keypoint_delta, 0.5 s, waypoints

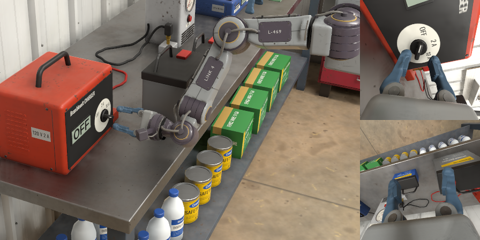R 233 558 1603, 0 100 0, -39 0 -92, 72. L -118 792 1349, -93 0 36, 19 -86 47, 30. Camera 874, 2 50 86, 100 -5 0

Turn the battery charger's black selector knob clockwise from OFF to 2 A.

R500500500 L476501507498514493504492505
